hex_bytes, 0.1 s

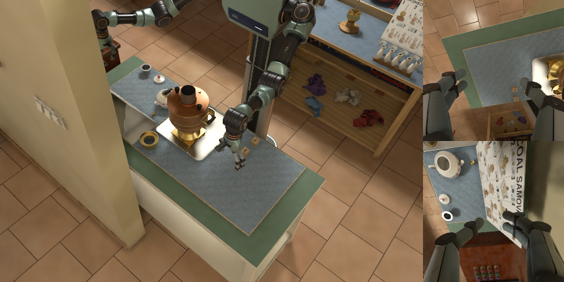R -468 1295 1478, 0 100 0, -68 0 -73, 31, tips 0 -25 146, 12 23 147, -12 23 147. L 122 1283 894, 0 100 -1, -57 1 82, 92, tips 0 55 145, 12 -55 146, -12 -54 147. Base. Camera 1664, 3 80 61, 100 -4 0

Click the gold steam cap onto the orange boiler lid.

8477D88708007FF898C0A8008008008008008008008008007FF7FC800800800800451800800800800800800800800800800800800
